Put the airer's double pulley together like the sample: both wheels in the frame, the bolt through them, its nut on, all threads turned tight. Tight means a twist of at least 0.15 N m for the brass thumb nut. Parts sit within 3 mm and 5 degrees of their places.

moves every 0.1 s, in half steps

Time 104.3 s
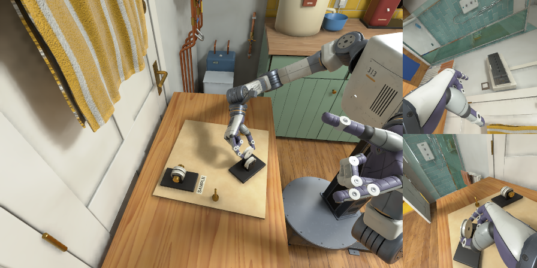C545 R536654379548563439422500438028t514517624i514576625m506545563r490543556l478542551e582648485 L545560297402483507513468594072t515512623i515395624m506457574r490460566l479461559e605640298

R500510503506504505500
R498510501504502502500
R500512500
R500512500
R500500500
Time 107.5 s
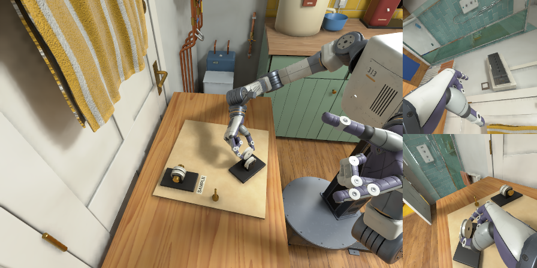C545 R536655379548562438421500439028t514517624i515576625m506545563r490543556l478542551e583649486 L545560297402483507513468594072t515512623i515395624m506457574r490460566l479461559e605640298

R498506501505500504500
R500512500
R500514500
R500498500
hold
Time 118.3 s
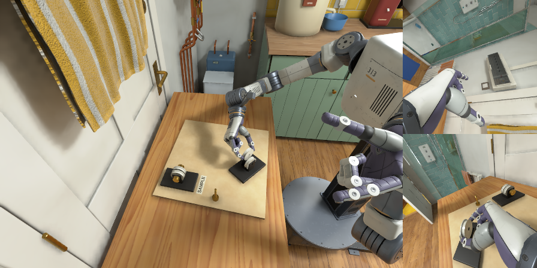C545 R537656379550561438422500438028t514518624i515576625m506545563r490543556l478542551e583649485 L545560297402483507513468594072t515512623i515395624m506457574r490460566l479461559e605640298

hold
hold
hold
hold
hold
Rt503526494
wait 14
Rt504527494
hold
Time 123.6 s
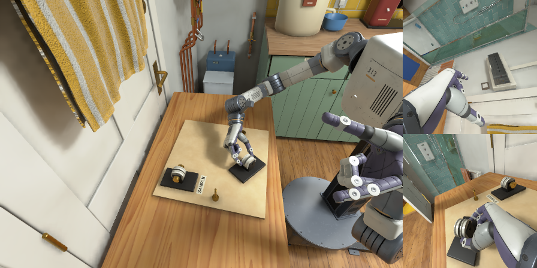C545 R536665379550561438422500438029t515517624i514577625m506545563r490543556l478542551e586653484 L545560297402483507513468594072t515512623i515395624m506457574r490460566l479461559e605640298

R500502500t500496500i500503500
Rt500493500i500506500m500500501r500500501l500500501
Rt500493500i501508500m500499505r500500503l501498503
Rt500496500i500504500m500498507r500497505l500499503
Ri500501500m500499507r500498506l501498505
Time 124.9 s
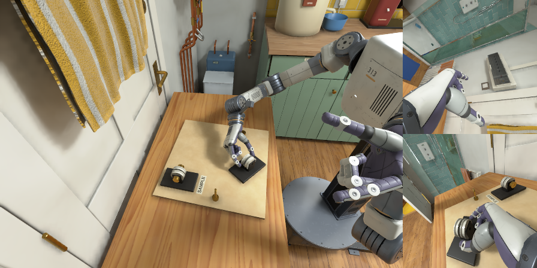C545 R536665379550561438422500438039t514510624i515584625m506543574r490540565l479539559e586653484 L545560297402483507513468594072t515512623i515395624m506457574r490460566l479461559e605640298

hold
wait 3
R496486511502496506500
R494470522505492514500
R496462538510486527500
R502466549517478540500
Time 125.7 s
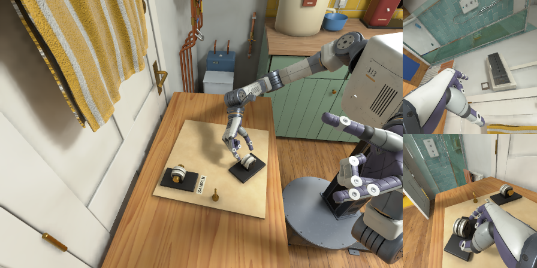C545 R536660385545570445427494432039t514510624i515584625m506543574r490540566l479539560e585650487 L545560297402483507513468594072t515512623i515395624m506457574r490460566l479461559e605640298

R505472554520474547500
R507478552521472552500t500505500i500494500
R510488550521472552500t501502500i501498500
R512492549520472550500t501510499i501490499m500500499r500500498l500500499
R513496548520472550500t500504500i500495500m500500501r500499500l500499500
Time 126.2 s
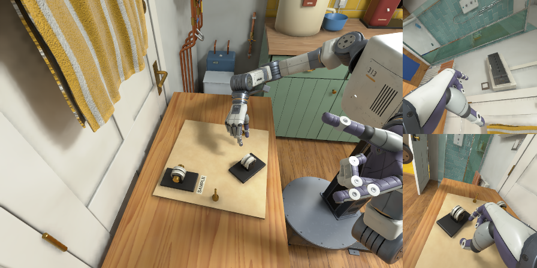C545 R537657399519593468452481415029t515516624i515576625m506543573r490540565l479539559e585642497 L545560297402483507513468594072t515512623i515395624m506457574r490460566l479461559e605640298

R515498546521472552500t500503500i500495500m500500501r500500501
R518504547521472552500i499500500r500500501
R516508548521472552500t501510499i501490499m500500498r500501499l500501499
R516510548520472550500t500503500i500499500m500501500r500501500l500501500
R516512545522472549500t500507499i501493499m500500499r500500499l500500499
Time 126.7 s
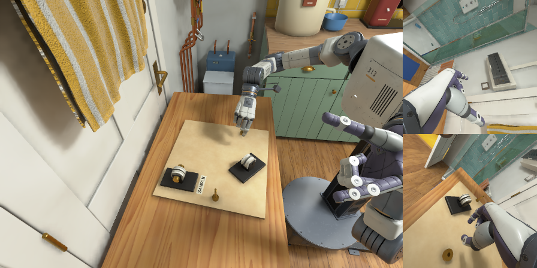C545 R539658410484598485480482404019t516523624i516570625m506543573r490541565l478539559e590636508 L545560297402483507513468594072t515512623i515395624m506457574r490460566l479461559e605640298

R518520547520472550500t499498500i499504500m500500501r500500501l500500501
R516524545520474550500
R514530542518476544500i499504501
R512532536516480538500
R508534524511486524500
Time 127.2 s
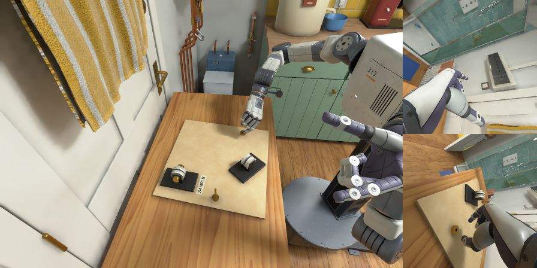C545 R542664421448585494506496400023t515521624i515574626m506543574r490541566l478539560e601630520 L546560297402483507513468594072t515512623i515395624m506457574r490460566l479461559e605640298

R507530512505492514500
R502518506502496506500
hold
R500500500
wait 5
R499502498
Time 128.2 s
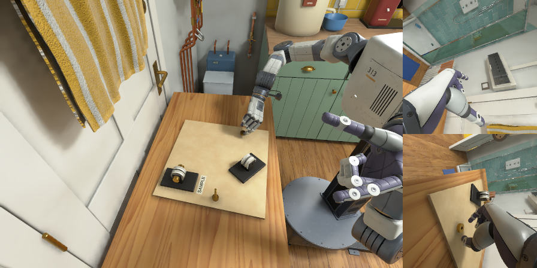C545 R542668423443582494510500401023t515521624i515574626m506543574r490541566l478539560e604630521 L545560297402483507513468594072t515512623i515395624m506457574r490460566l479461559e605640298

R499506498
R499510498502502499500
R499512498
R498514497
R499514498
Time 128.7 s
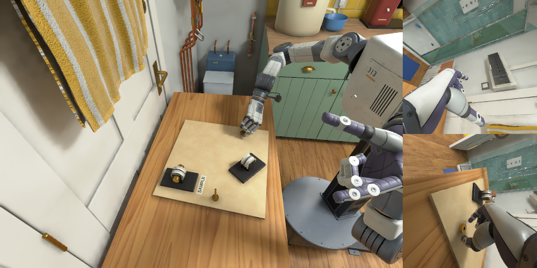C545 R542670423443582495509500400023t515521624i515574626m506543574r490541566l478539560e603631520 L545560297402483507513468594072t515512623i515395624m506457574r490460566l479461559e605640298

R500512500
R501510502
R500512500
R500512500
R500510500
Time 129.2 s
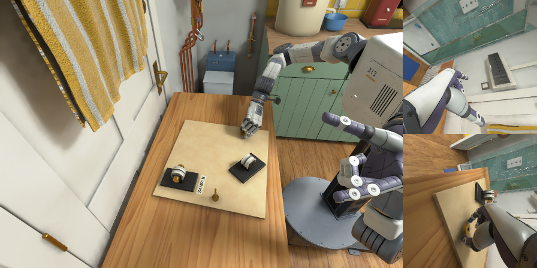C545 R542673423443582495509500400023t515521624i515574626m506543574r490541566l478539560e604632520 L545560297402483507513468594072t515512623i515395624m506457574r490460566l479461559e605640298

R500506500
hold
R500500500
hold
Ri501500500
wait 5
Ri500499499
Rt500504501i500494500
Ri500495500
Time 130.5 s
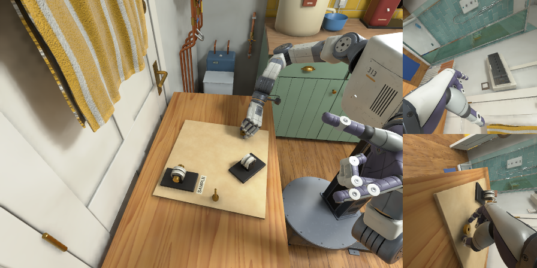C545 R542673423443582495509500400023t515521624i515573625m506543574r490541566l478539560e604632520 L545560297402483507513468594072t515512623i515395624m506457574r490460566l479461559e605640298

Rt500504500
Rt501505499i501495499r500500499l501500499
Rt501509498i501491498m500500497r500500497l501500497
hold
Rt500506499i500494499m500500497r500500497l501500497
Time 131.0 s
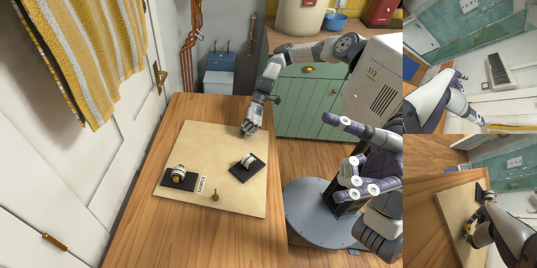C545 R542673423443582495509500400011t515529624i516565625m506543572r490541564l479539558e604632520 L545560297402483507513468594072t515512623i515395624m506457574r490460566l479461559e605640298

Rm500500497r500500497l501500497
Rt501507499i501494499m500500497r500500497
Ri501493498m500500497r500500497l500500498
Rt501508498m500500497r500500497l500500498
Ri501492498m500500497l500500498
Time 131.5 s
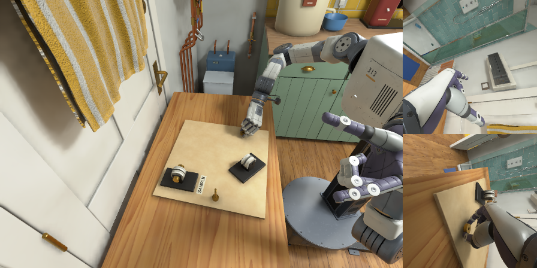C545 R542673423443582495509500400010t515529624i516565625m507543567r490540560l479539554e604632520 L545560297402483507513468594072t515512623i515395624m506457574r490460566l479461559e605640298

Rm500500497r500501497l500501498
hold
Rm500501498l500501499
Rr499501499l500501499
hold
Lt500499501i500502501
R498492501498500497500m500501499r500502499l500501500 L495510504496504498500t500488502i500517502
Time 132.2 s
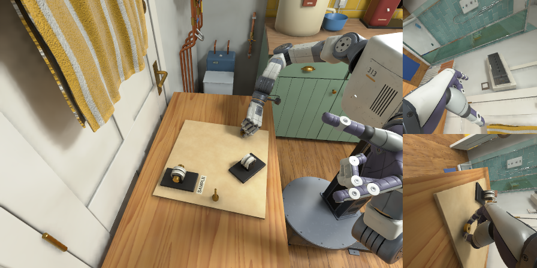C545 R542673423444582495509500400010t515530624i516565625m507544563r490542556l478541551e604632520 L545560297402483507513468594070t515512623i515396624m506457574r490460566l479461559e605640298

R495478504495502494500 L490528510494510495500t500488501
R488462507489506486500 L479556518484520489500t500487501i500512500
R480452510485510476500 L467584530475530484500i500509499e568556487
R474450515479512466500 L459602536470538480500i500511500e583558480
R469450516476514461500 L456608538472540479500t500497498i500512500e583548478
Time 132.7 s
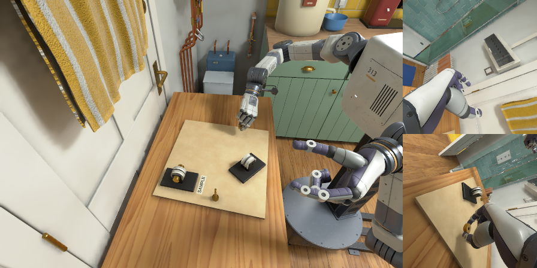C545 R539665424457589489503489401011t515530624i516565625m507545562r490543556l478542551e602628521 L539576304404496528528481594044t515496625i515418625m506457574r490460566l479461559e617650296

R466450518472516456500 L454610539472540479500t500493499i500505500e578536477
R464452519470518453500 L454612542470540480500t500490500i500505500e569522476
R464454522468518451500 L456608541470538480500t500489500i500504500e556510475
R464458522468518451500 L456610541470538480500t500489500e542500476
R464460519468518451500 L454610542472538479500t500497499i500506499m500500499r500500499e529492476
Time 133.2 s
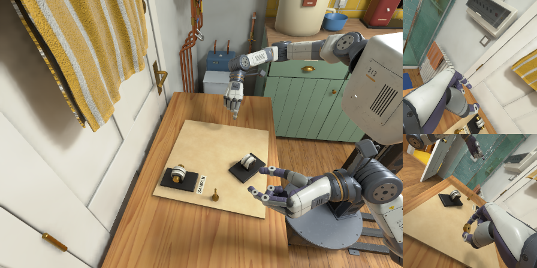C545 R531652429495594465476465410011t515530624i516565625m507545562r490543556l478542551e599627520 L527607317423525558560497580024t515481625i515427625m506457574r490460566l479461559e633656290

R464464519469518448500t499507498 L452612543472538479500t501487498i502516497m500500497r500500497l500499498
R464466519469518448500 L454608542471536482500t500497500i500503500m500499500r500500499l501500500
R466470518469518448500 L454610545471536482500t501488498i501507498m500500499r500500499l501500499
R468474517468518451500 L454610545473536480500t499504501i499491502m500500502r500500502l500500501
R471478514468520451500 L455610544473534480500t499504501i499492501l500500501
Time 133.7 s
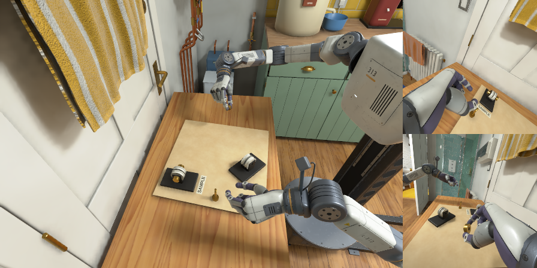C545 R523643433525575439445459427011t514529624i516565625m507545562r490543556l478542551e595630516 L517636328450552569582502557015t516475624i516433625m506457574r490460565l479461559e632652287

R474486512471518454500 L456610545474532482500
R480492507474516459500 L458612547475530484500
R491500502482512469500 L461604544479526486500
R499508496488506481500 L469592538484520489500
R502508493494504489500 L479572528490514493500
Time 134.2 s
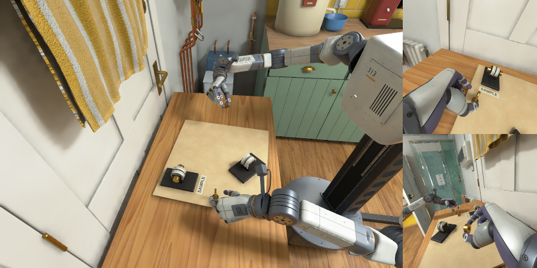C545 R521642433536554424428465440011t514529624i516565625m507545562r490543556l478542551e595634513 L509663339473569567593500537021t515479625i515428625m506457574r490460566l479461560e622651292

R502506496 L487550520
Rt502507498 L493526510496502498500
L498510504
hold
hold
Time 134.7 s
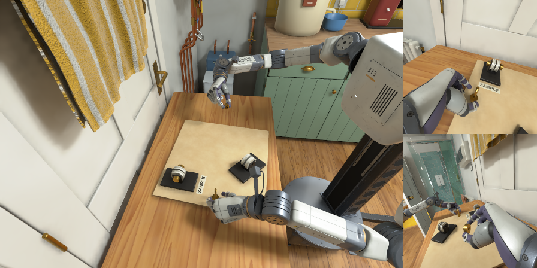C545 R521642433536553424427466441011t515529624i516565625m507545562r490543556l478542551e595634513 L507668341476571566594500535021t515479625i515428625m506457574r490460566l479461560e620652294

L500500500
L500504503
L498508504501500502500
L498512504
L498512504
L499512506
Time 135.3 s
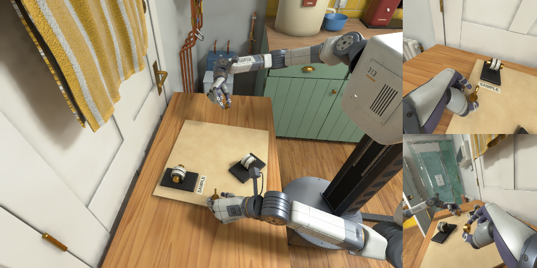C545 R521642433536553424427466441011t515529624i516565625m507545562r490543556l478542551e595634513 L507670342475570567594500535021t515479625i515428625m506457574r490460566l479461560e621653295

L499512506
L498512504
L498512504
L498510504
L500508503
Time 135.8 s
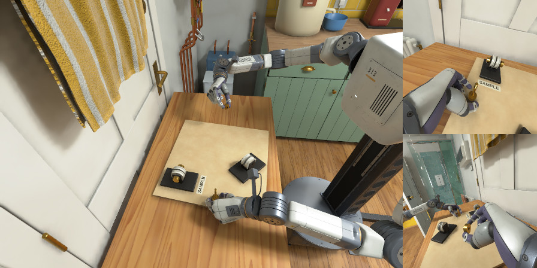C545 R521642433536554424427466441011t515529624i516565625m507545562r490543556l478542551e595634513 L507673343475570567594500535021t515479625i515428625m506457574r490460566l479461560e621654297

Rt500507499 L498504501
hold
hold
L500502500
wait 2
L500500500t500495500i500504500
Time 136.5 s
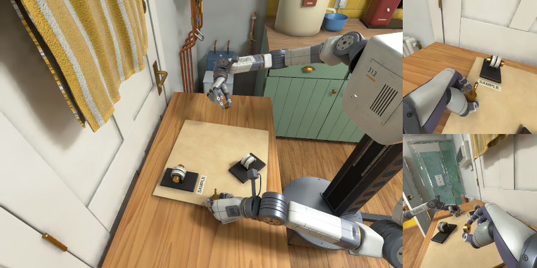C545 R521642433536554424427466441011t515529624i516565625m507545562r490543556l478542551e595634513 L506673343475570567594500535021t516479625i515428625m506457574r490460566l479461560e621654297

Lt500494500
Li500504500
Lt499495500i500505500
Lt499495500
Lt499495500i500505500
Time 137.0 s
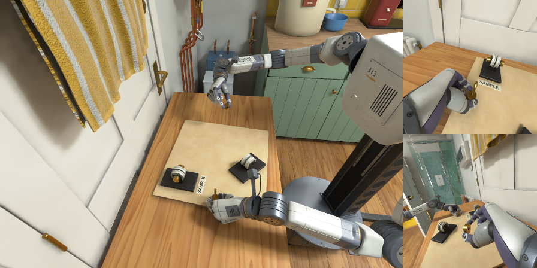C545 R521642433536553424427466441011t515529624i516565625m507545562r490543556l478542551e595634513 L506673343475570567594500535011t516471625i515434625m506457574r490460566l479461560e621654297

Lt499500500i500503500
Lt500492498i501508498m500500499r500500499l500500499
Lt501484495i502515495m500500497r500500497l500500497
Lt502477491i503521492l501500497
Lt501485495i502513496m500500497r500500497
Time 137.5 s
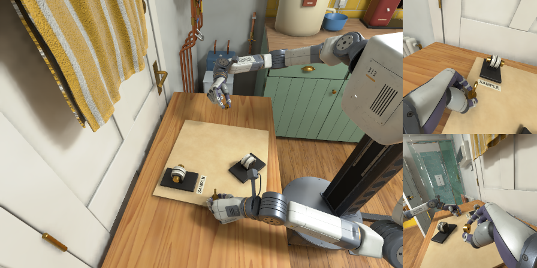C545 R521642433536553424427466441011t515529624i516565625m507545562r490543556l478542551e595634513 L506673343475570566594500535008t516469624i515436625m506457572r490460564l479461557e621654297

Lt500489497i502510497m500500497r500500497l501499497
Lm500500497
Lm500500497r500500497l500500498
Lm500500497r500500497l500500498
L501494502496500498500
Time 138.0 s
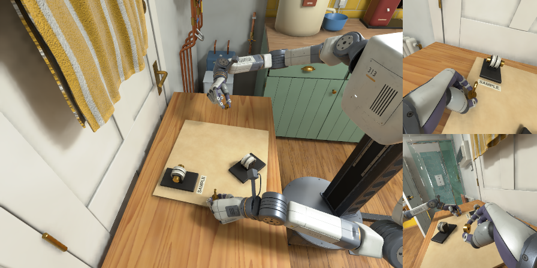C545 R521642433536553424427466441011t515529624i516565625m507545562r490543556l478542551e595634513 L506673343475571566594500535008t516470624i516436625m507456567r490460559l479460553e621654297

L501486502488500497500m500500497r500499498l500499498
L501478504474502492500e474476492
L502478506459502486500e461464494
L502478506450502483500t501488496i501511496m500499498r500499499l500499499
L505484506446502481500t502485495i502514495
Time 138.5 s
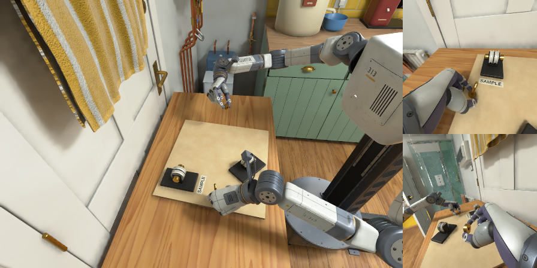C545 R521642433536554424427466441011t515529624i516565625m507545562r490543556l478542551e595634513 L507670343484589542594501534009t515470624i515436625m507456564r490459557l478459551e613648296

L504488509443502480500t502482495i502516495
L504490509443504480500t502480494i503519494r499499499
L504494509443504480500t502478492i503521492
L504498509443502480500t502476491i504524491r499499499
L504500509443502480500r500499499
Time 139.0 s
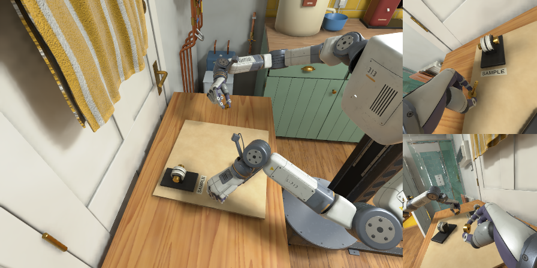C545 R521642433536554424427466441011t515529624i516565625m507545562r490543556l478542551e595634513 L509668344500600493595502531008t516468624i515436625m507455563r490458556l478458551e600638304

L504502509443502480500
L504504509443504480500
L504506509443504480500e458468557
L503508508443502480500e461470562
L505512506443502480500e466476565
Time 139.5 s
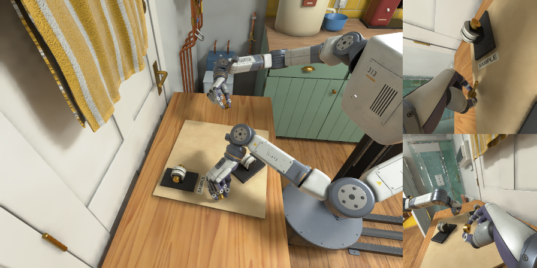C545 R521642433536554424427466441011t515529624i516565625m507545562r490543556l478542551e595634513 L511669344515583446596501528008t516469624i515436625m507455563r490457556l478458551e589631318

L506514508447502482500
L505516506454502485500
L504516505464502489500
L501516502477502492500
L501512502486502495500
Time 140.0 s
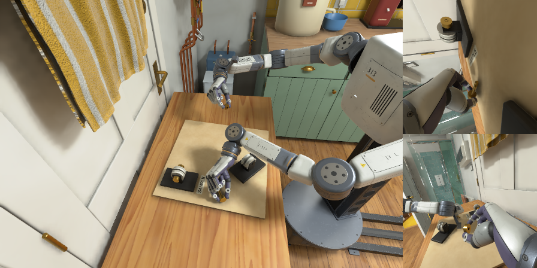C545 R521642433536554424427466441011t515529624i516565625m507545562r490543556l478542551e595634513 L512672344521560423596500527008t516469624i515436625m507455563r490457556l478458551e585629331

hold
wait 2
Lt501482494i503518494
Lt500494498i501506498
Lt500501500i500499500
Lt500503500i500497500
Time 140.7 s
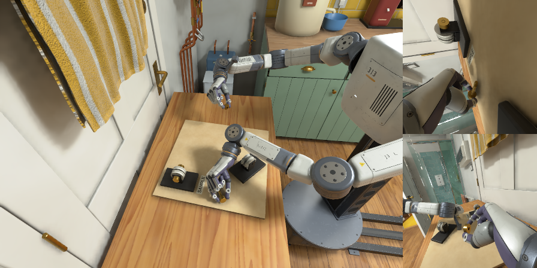C545 R521642433536553424427466441011t515529624i516565625m507545562r490543556l478542551e595634513 L512673344521558421597500526010t515470624i515435625m507455563r490457556l478458551e585629332

Lt500505500i500495500
Lt500507500i500494500m500501505r500502504l500501504
Lt500505500i500497500m500502507r500501504l500501503
Lm500501507r500502507l501502506
L502500499t500502500i500499500m500500506l500500503
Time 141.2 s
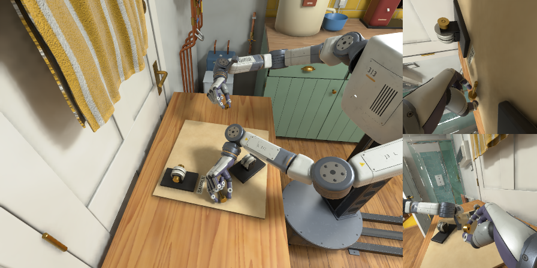C545 R521642433536553424427466441011t515529624i516565625m507545562r490543556l478542551e595634513 L512672344521558421597500526019t515477624i515429625m507457570r490459562l478460556e585629332

L500500497510500503500t500502500r500500503l500500503
L502500496519498506500r500500502l500500502
L502498493534498509500m500499502r500500502
L503494490547500512500r500500502
L502492486555500516500l501500501
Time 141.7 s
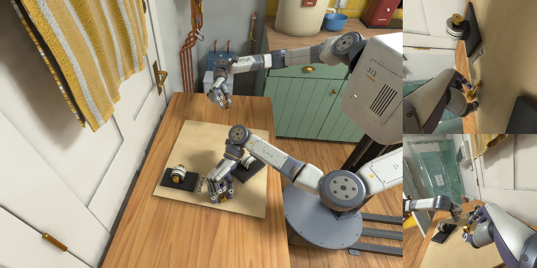C545 R521642433536553424427466441011t515529624i516565625m507545562r490543556l478542551e595634513 L512673343518575436596500527021t515478624i515428625m507456574r490460565l478460559e588631323

L504492485558500517500r500500501e536516421
L505494486558500517500l501501501e541518424
L503496488558500517500
Rt499508498 L503498488558498517500
L502498486558498517500
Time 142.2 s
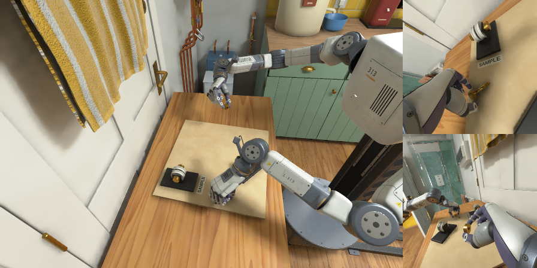C545 R521642433536553424427466441011t514529624i516565625m507545562r490543556l478542551e595634513 L513672342504599486596500527022t515479624i515428625m507456574r490460566l479461560e598637305

L504500485558500517500
L505500486558500517500
L503500488552500516500
L503502490542500513500
L502502493529500508500
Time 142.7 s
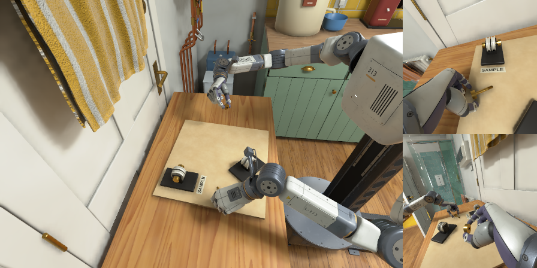C545 R521642433536553424427466441011t514529624i516565625m507545562r490543556l478542551e595634513 L513672340492596527596500527022t515479624i515428625m507456574r490460566l479461560e612645295

L501502494519500506500
Rt502508498 Le508500491
hold
hold
L502500503502494499500t500495500i500504500
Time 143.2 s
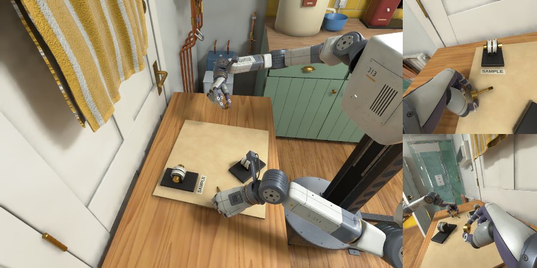C545 R521642433536553424427466441011t515529624i516565625m507545562r490543556l478542551e595634513 L513672340490593535596500527022t515479624i515428625m507456574r490460566l479461560e615645293

L504500505502488499500
L504500505i500504500
Lt500496500i500504500
Li500504500
L500500500t500496500i500504500
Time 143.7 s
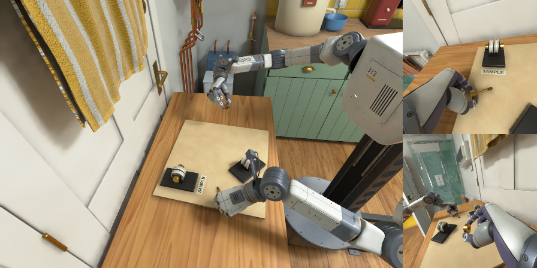C545 R521642433536553424427466441011t515529624i516565625m507545562r490543556l478542551e595634513 L513672341488593535595500532012t515472624i515434625m507456574r490460566l479461560e615646293

Lt499496500i500504500
Lt500497499
Lt501488496i502513496m500500498r500500498l500499498
Lt502479493i503521492m500500497r500500497l500500497
Lt502476491i504524490m500500497r500500497
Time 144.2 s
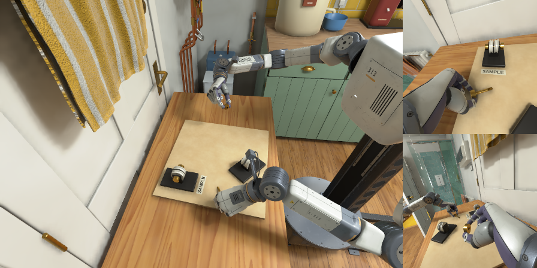C545 R521642433536553424427466441011t515529624i516565625m507545562r490543556l478542551e595634513 L513672341489593535595500532008t515470624i515437625m507456572r490460564l479461558e615646293

Lt502475491m500500497r500500497l501500497
Lt503475491i504523491m500500497r500500497
Lm500500497r500500497l501499498
Lm500500497r500500497l500500498
hold
Lm500500497r500499497l500500498
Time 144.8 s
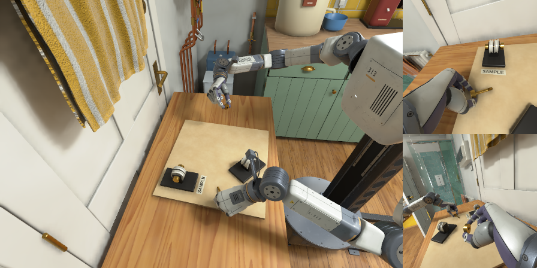C545 R521642433536553424427466441011t515529624i516565625m507545562r490543556l478542551e595634513 L513672341489593535595500532008t515470624i515437625m507456567r490460559l479461554e615646293

L503492500500498500500
L510478503m500500497l500499498
L532462509501492502500
L565452516505486504500m499499498r499499499l500499499
L592454526509480506500
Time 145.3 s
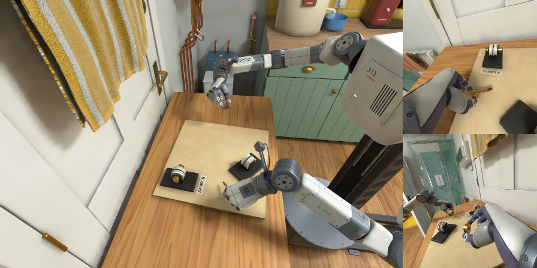C545 R521643433536553424427466441011t515529624i516565625m507545562r490543556l478542551e595634513 L522664343484592536592501539009t515470624i515437625m506455563r490459557l478459551e617647291

L608460531509476506500
L612476536511474504500r500498499l500499500e552526489
L613488540512474506500
L604502545511474504500
L585512546510478503500
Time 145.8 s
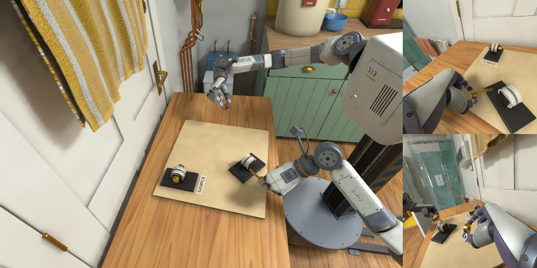C545 R521642433536553424427466441011t515529624i516565625m507545562r490543556l478542551e595634513 L549660352471587539581501558009t515470624i515437625m506455563r490457556l478458551e631655290

L554520539507484502500
L524524529504492502500
L506518518
L499510508
hold
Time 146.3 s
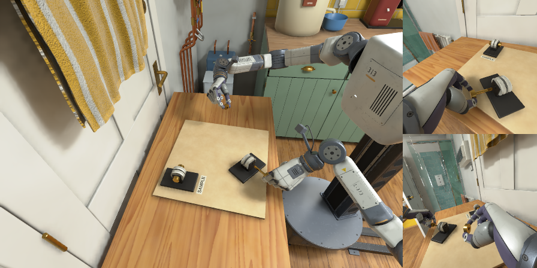C545 R521642433536553424427466441011t515529624i516565625m507545562r490543556l478542551e595634513 L553664358468586540578500563009t515470624i515437625m506455563r490457556l478458551e634660295

L500500500
hold
L498498501500498500500
L498498504500496500500
L497498510500492500500
L497498512501492502500
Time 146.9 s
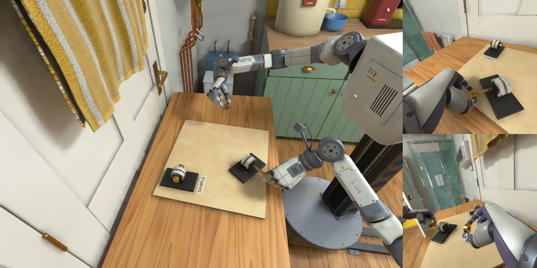C545 R521642433536554424427466441011t515529624i516565625m507545562r490543556l478542551e595634513 L553664359466586539576500565009t515470624i515437625m506455563r490457556l478458551e633661296

L494500512
L492500509e488498507
L492500509e488498504
L492500509503500500500e494500505
L493500510504500502500e498502507
